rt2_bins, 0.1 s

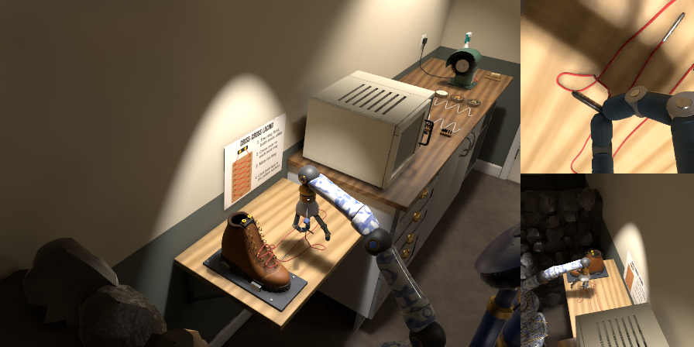R 577 -180 902, -6 -3 -100, 99 -14 -6, 57, tips 0 -92 137, 9 0 131, -9 0 131. Base. Camera 121 1125 2038, 38 -75 -54, -87 -48 5

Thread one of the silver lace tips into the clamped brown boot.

0 129 130 130 129 123 124 180 128 128 128 128 128 128 128 128 128 128 128 128
